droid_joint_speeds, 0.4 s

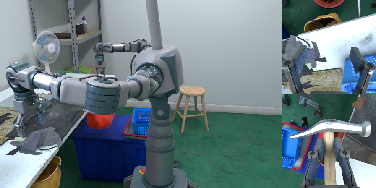R joints 103 76 -91 112 -69 87 -75, 417 -326 877, -12 32 -94, 94 35 0, 20. L joints 140 76 -124 101 106 -92 4, 453 443 932, 1 -10 -99, 32 94 -9, 84. Torso joints 235. Base. Camera -48 1206 1374, 12 -93 -35, -99 -13 0

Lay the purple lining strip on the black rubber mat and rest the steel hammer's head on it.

[0.00, 0.00, 0.00, 0.00, 0.00, 0.00, 0.00, 1.00, -0.60, -0.54, 0.14, -0.34, 0.35, 0.53, -0.87, 0.23, 0.000, 0.000, 0.000, 0.000]
